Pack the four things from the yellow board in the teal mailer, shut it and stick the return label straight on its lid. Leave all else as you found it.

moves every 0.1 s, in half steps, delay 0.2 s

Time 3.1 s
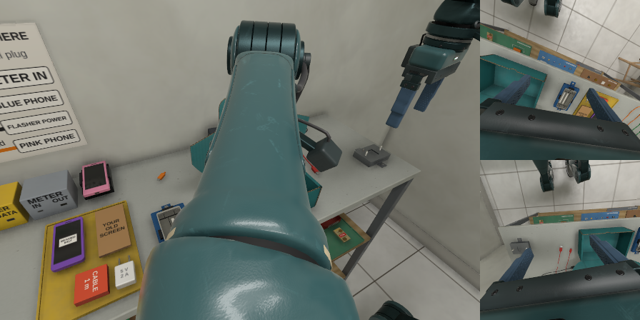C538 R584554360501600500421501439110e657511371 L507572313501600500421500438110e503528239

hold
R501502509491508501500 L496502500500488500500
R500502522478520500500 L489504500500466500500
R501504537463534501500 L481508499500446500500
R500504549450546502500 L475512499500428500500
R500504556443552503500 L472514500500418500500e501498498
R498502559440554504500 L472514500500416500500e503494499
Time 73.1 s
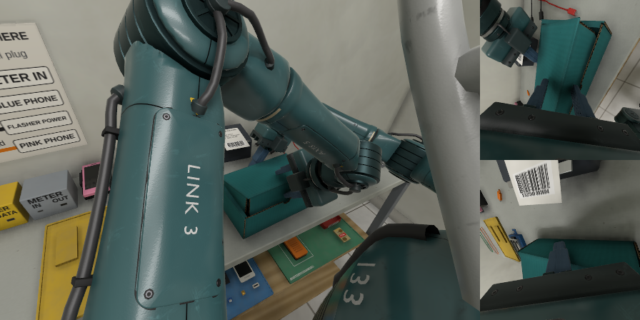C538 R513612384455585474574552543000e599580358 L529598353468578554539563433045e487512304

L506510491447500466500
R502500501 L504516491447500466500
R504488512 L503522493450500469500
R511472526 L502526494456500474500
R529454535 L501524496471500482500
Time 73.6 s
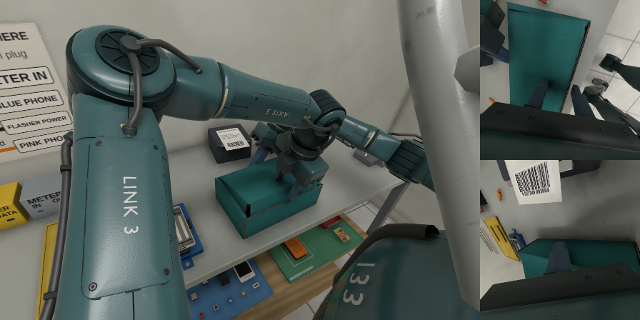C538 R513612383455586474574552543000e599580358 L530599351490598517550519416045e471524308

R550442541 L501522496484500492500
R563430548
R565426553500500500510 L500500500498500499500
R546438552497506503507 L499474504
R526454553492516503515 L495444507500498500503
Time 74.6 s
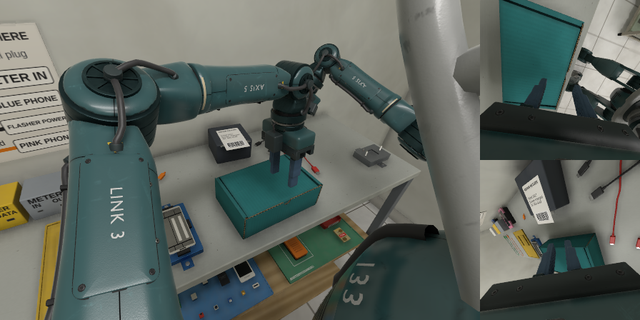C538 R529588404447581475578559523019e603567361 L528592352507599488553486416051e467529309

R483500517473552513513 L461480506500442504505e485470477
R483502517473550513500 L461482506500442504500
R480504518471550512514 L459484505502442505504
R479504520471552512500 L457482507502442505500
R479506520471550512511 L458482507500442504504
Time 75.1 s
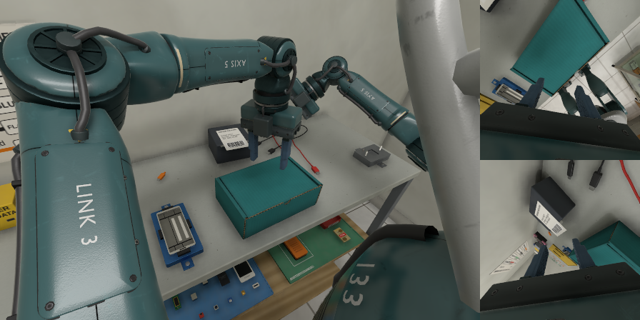C538 R525588409426567489566566464048e610574359 L518583354507600494589491456060e463521303

R480506518474546511500 L459482505500442506500
R483506515479538509500 L459482505502442507505
R493504508487524506500 L457482505502440505500
L457482505502442505503
L462484504502448505500
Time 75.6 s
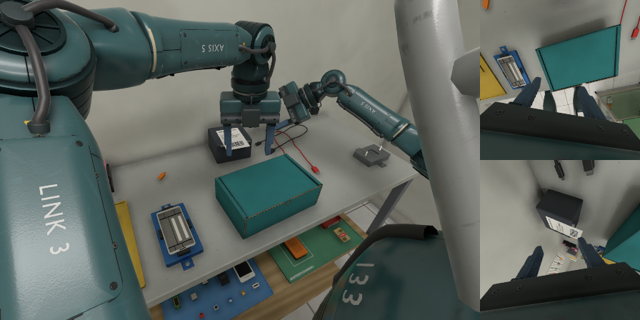C538 R519589414419558509534558426068e614579357 L506578356504600498599496510073e459516297

L468486505500458504500e503480486
L481492503499476502500
hold
L500502500500498500500
hold
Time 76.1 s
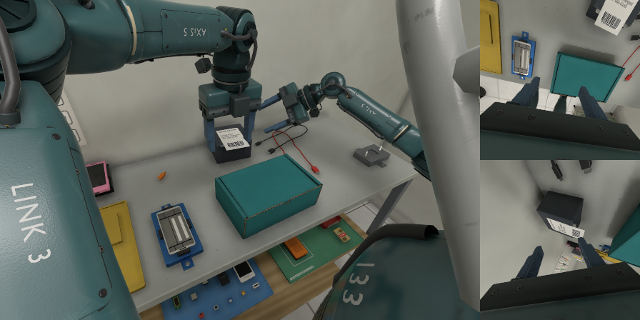C538 R519590415419558511530557424068e614579357 L497574358500600500586500550076e458511293

hold
R485514490500500500497
R468530479500500500494
R460542471
R458546471500502500500
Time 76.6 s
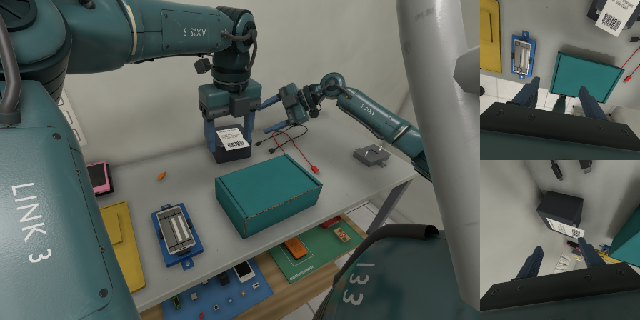C538 R519590414419558511530557424068e614580357 L497574358500600500586500551076e458511293

R459540478
R462534483
R464528492
R466528499500500500497
R469524503500500500497
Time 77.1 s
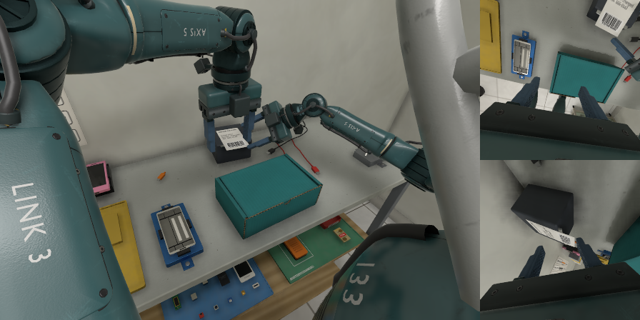C538 R506602407419558512530557424062e609585356 L497574358500600500586500551076e458511293

R473520502500500500489
R485504500
R496488499500500500486
R501480498
R503482499500500500481
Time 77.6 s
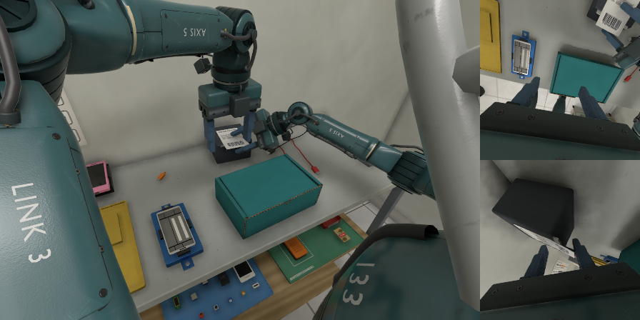C538 R499607408419558512530557424048e602587356 L497574358500600500586500551076e458511293

R502484494
R503484493500500500473
R504486491
R506490491
R503494493
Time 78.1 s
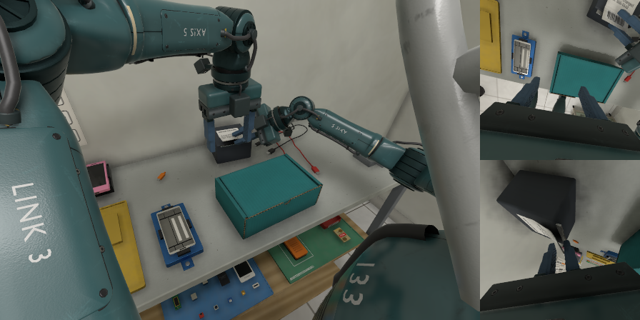C538 R499602406419558512530557424012e603585357 L497574358500600500586500551076e458511293

R501498498
hold
hold
hold
R500480500
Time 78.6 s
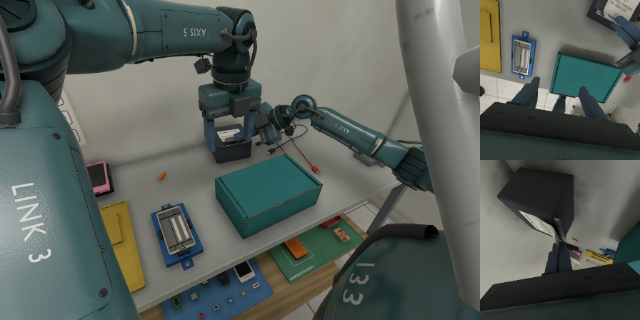C538 R500601405419558512530557424000e605584357 L497574358500600500586500551076e458511293

R500460500
R501442496
R506434490502500501500
R520442465513498505500
R537458437522494511500
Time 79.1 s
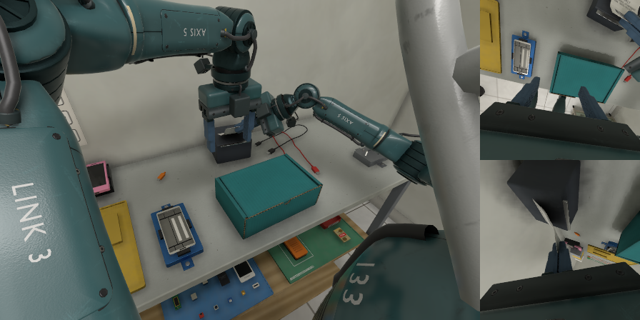C538 R500591404419558512530557424000e605581358 L497574358500600500586500551076e458511293

R551482415529492514500
R556500406532490517500
R557508400532490517500
R557510400532490517500 L503500503
R557510398532490517500 L522506515
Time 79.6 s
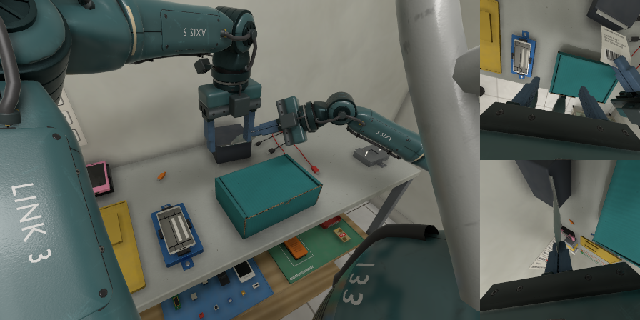C538 R512584384412544519526577442000e625583352 L497574358500600500586500551076e458511293

R555508403530490516500 L546514531
R547506419525490512500 L567520548
R536506437520492510500 L577522556
R518504464510496506500 L569520549
L551516535502498501500
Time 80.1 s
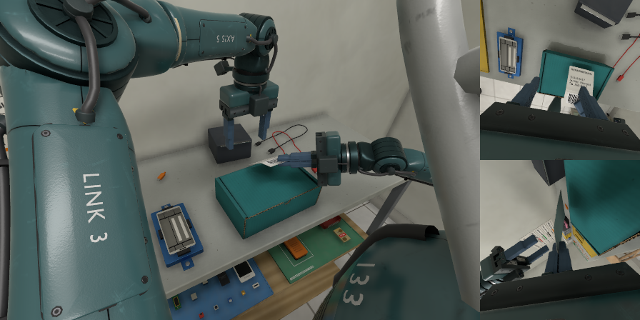C538 R525586361406528522519592466000e649585336 L506576364500600500586500551076e467514300

L527508519
hold
L500500500
hold
R499502502 L500506500500500500484
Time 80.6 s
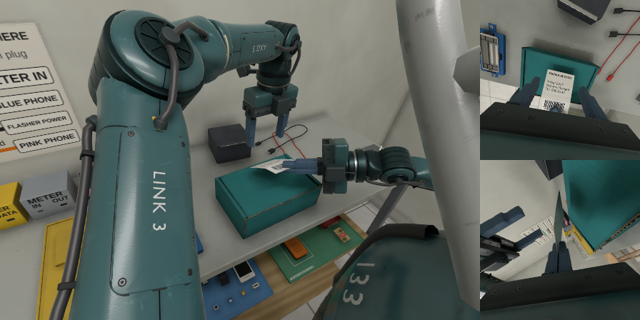C538 R527587356405524521517594470000e652585332 L518580372500600500585500552076e479520307

R493514508 L500530500
R487528512 L502558501500502500465
R489534511 L502576501
R494534504 L503582499500500500472
R501534496e503508493 L503572499500500500500
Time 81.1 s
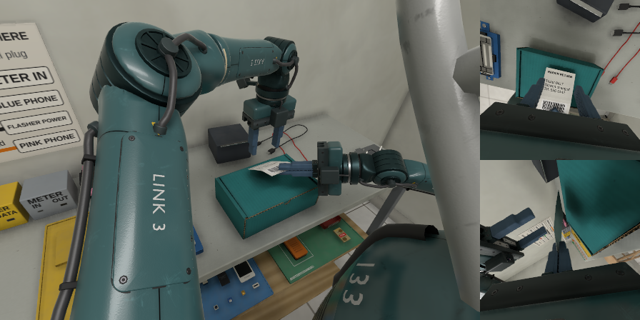C538 R525591358405524521518594470000e651587333 L518589372500600500586500551054e478522308

R506532491e506504490 L502560501
R506530491e507506488 L500544500
R506526491 L500532500
R504516495 L500516500
L500510500
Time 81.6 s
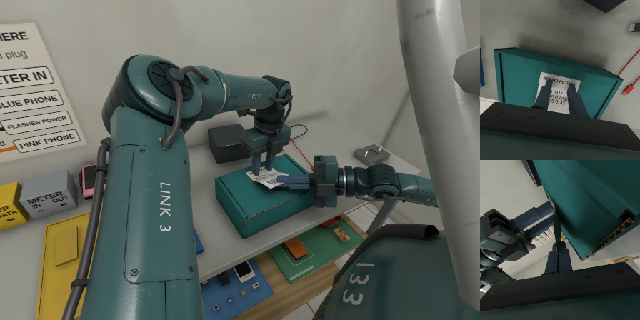C538 R526600357405524521518594470000e651590331 L519605372500600500586500551030e477530312

hold
R500500500
hold
hold
R500496500499500502510
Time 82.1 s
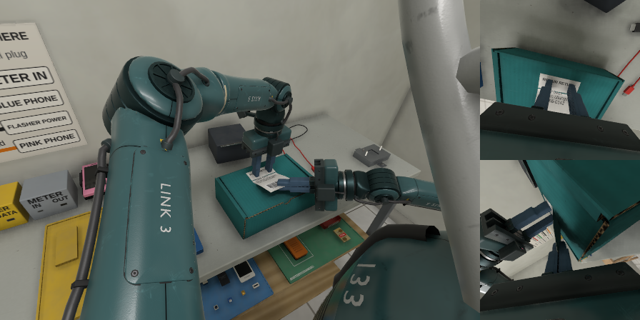C538 R526601356405525521518594471000e652591330 L519606372500600501586500551030e477530312

R504494500
R521490495
R542486491500500500504
R556486494
R554488500
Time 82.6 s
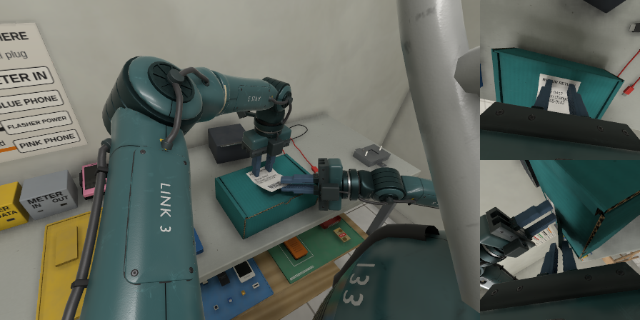C538 R529599355405524521517594470014e653589329 L519606372500600501586500552030e477530312

R533492502
R510496502e508494490
Re500524489
R499502502e499532487
Re499532487
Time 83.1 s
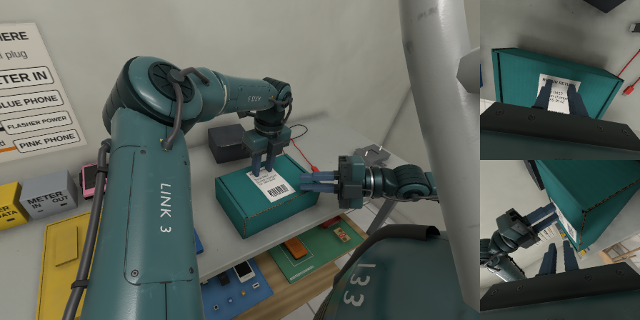C538 R538597355405524521517594470014e663575324 L519606372500600501586500552030e477530312

Re496536483
R501500503e494544478
Re491552475
R501502503500500500510e488558471
R524494516e510508476 L504500491
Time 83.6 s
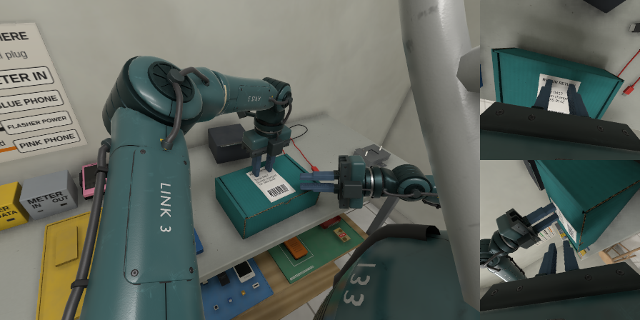C538 R538597355405524521518594470014e662585319 L519606372500600501586500552030e477530312

R559482532500502500500e536458469 L509486482
R576474541501502498510e537456461 L517480472
R584470544e522494449 L523490464
R582472543502500501507e508524447 L521508468
R570476536e500528461 L514520482
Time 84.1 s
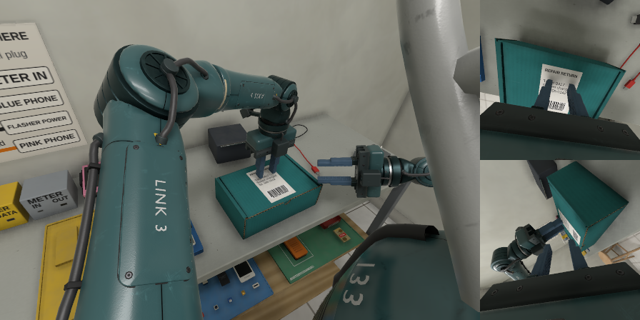C538 R551592361406525521518594470034e666585310 L521603367500600500586500551030e476527310

R547484523 L504520495
R522492511 L500512500
hold
hold
R499502502 L501502496e503494497
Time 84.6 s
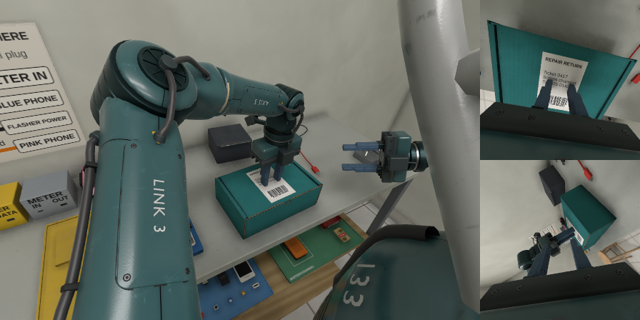C538 R565587367405524521517594471040e667590301 L524606363500600501586500551030e476526310

L508488484e503482493
L518480471e500476489
L523488464e500478489
L522506466e503486493
L514520480
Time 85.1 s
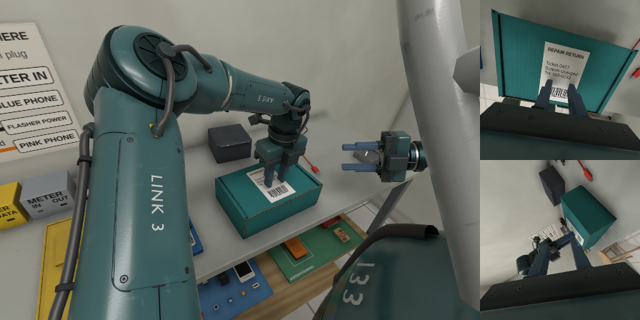C538 R565587368405524521517594471040e667590301 L525604360500600500586500551030e477523308

L505524493
hold
hold
hold
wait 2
L497488501
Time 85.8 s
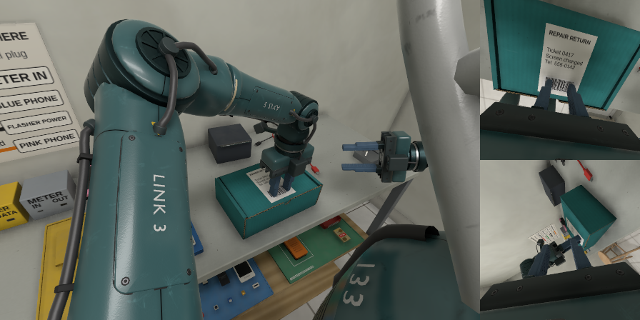C538 R565587368405524521517594471040e667590301 L529606355500600500586500552030e477522308

L491464505498500499516
L478436517
L466422525500500500530
L462416532
L462416532500500500520
L466430525
